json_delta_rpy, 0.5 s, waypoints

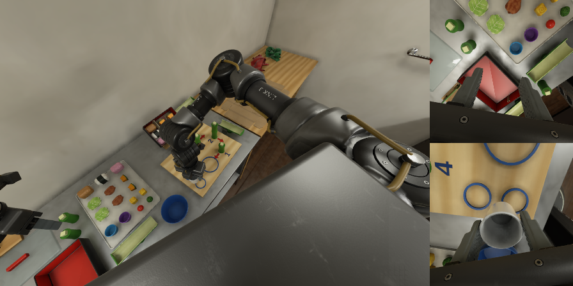R 373 -69 101, 0 0 -100, -69 -72 0, 53. L 381 360 255, 0 0 -100, -57 -82 0, 54. Base. Camera 113 -35 712, 50 -28 -82, -49 -87 0

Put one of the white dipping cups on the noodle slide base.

{"right": {"position": {"x": -18.7, "y": -20.7, "z": -31.7}, "grip": 0.43}, "left": {"position": {"x": 0.0, "y": 0.1, "z": -0.1}}}
